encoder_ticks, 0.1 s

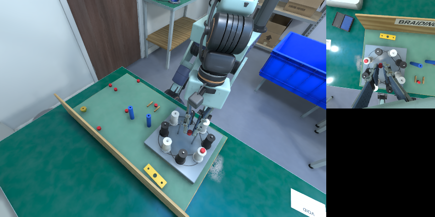R joints -13 32 9 112 -11 25 8, 510 176 179, 19 7 -98, 36 -93 0, 15. Torso joints 307. Base. Camera 760 233 589, -49 -34 -80, -63 77 6
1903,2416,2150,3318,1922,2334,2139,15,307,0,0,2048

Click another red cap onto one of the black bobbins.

1857,2382,2164,3363,1916,2324,2153,0,307,0,0,2048
